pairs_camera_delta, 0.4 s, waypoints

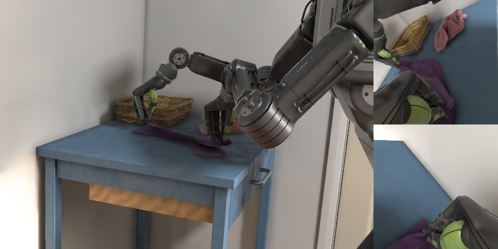R -138 -24 1615, -5 98 20, -100 -5 1, 0, tips 15 37 125, 21 51 126, 3 50 125, -12 47 122, -27 49 110. L 102 34 1407, -6 97 24, 37 25 -90, 0, tips 16 -38 125, 22 -51 126, 5 -46 124, -12 -46 122, -27 -49 110. Base. Camera 1174, 6 -98 -21

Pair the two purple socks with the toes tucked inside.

R: position x=-9 y=+21 z=-2 rotation rx=+0.0 ry=+0.0 rz=+0.2 thumb thumb_x=+7 thumb_y=+44 thumb_z=-27 index index_x=-3 index_y=-27 index_z=-14 middle middle_x=+2 middle_y=-11 middle_z=-6 ring ring_x=+0 ring_y=+0 ring_z=+0 little little_x=+0 little_y=+0 little_z=+0 | L: position x=-24 y=+23 z=-15 rotation rx=+0.1 ry=-0.1 rz=+0.4 thumb thumb_x=+7 thumb_y=-48 thumb_z=-30 index index_x=-4 index_y=+27 index_z=-15 middle middle_x=+0 middle_y=+10 middle_z=-6 ring ring_x=+0 ring_y=+0 ring_z=+0 little little_x=-1 little_y=-1 little_z=+0 | base forward=+0 left=+0 turn_left=+0.0
